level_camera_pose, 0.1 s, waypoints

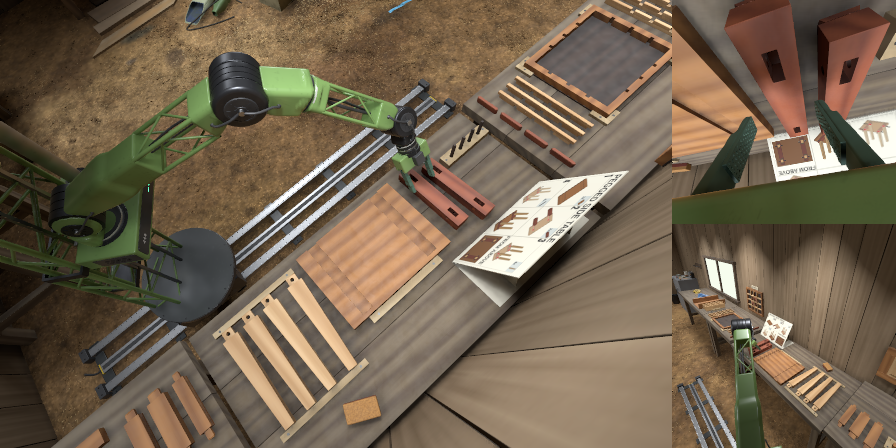R 152 1075 567, 35 85 -40, 76 0 65, 76. Base. Camera 1157, -12 92 37, 99 13 0
R538769392535585460576500565076 B500500500

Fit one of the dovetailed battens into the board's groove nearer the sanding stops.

R543773389535585459576500565076
